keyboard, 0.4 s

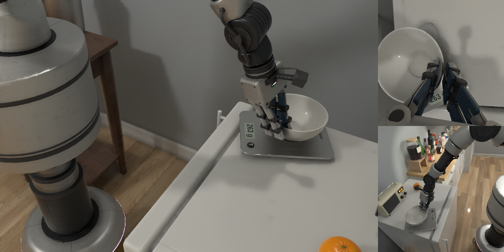R 202 531 637, 35 93 -2, -70 25 -67, 15. Camera 610, 0 64 77, 100 0 0

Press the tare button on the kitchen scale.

> z20
